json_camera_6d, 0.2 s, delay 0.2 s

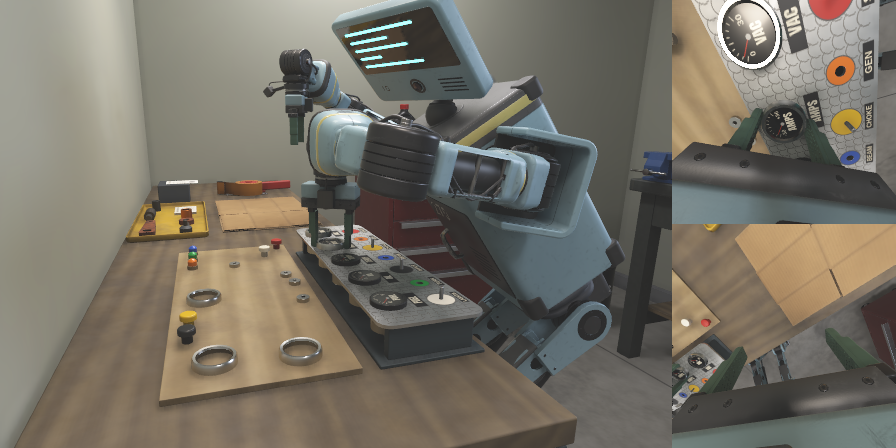R -110 -242 1317, 0 97 24, 7 -24 97, 110. L -10 36 948, 0 97 24, 97 6 -24, 59. Base. Camera 1152, 0 -97 -24
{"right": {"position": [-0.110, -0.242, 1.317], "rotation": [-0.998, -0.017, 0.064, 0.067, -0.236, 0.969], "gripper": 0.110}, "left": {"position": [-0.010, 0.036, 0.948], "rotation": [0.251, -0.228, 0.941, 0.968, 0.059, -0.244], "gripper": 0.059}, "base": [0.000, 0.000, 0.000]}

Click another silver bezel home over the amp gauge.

{"right": {"position": [-0.111, -0.242, 1.317], "rotation": [-0.998, -0.017, 0.064, 0.067, -0.237, 0.969], "gripper": 0.110}, "left": {"position": [-0.010, 0.037, 0.948], "rotation": [0.251, -0.227, 0.941, 0.968, 0.058, -0.244], "gripper": 0.074}, "base": [0.000, 0.000, 0.000]}
